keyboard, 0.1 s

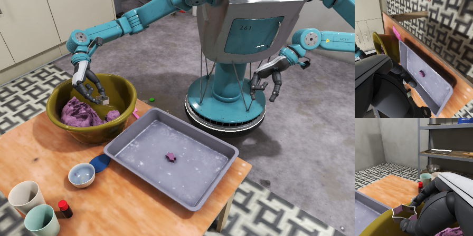R -265 578 694, 61 71 -35, -40 -11 -91, 12, tips 15 28 124, 15 65 125, 7 44 63. L 282 561 678, -22 60 -77, 85 -27 -45, 28, tips 15 -17 124, 15 -76 125, 6 -44 74. Camera 769, 0 70 72, 100 0 0

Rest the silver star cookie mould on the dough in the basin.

R> a18 w7 i1 e4 x12
